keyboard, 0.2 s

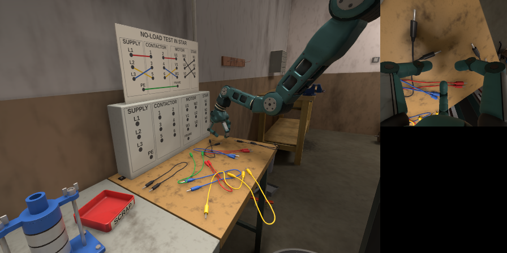R 172 324 933, 21 98 5, 94 -19 -28, 49, tips 0 -33 139, 28 16 139, -29 16 139. Base. Camera 381, -1 27 96, 100 4 0

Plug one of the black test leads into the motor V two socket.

> a9 r1 w4 i3 q13 l1 x16 thumb 0 2 0 index -6 -3 0 middle 6 -3 0
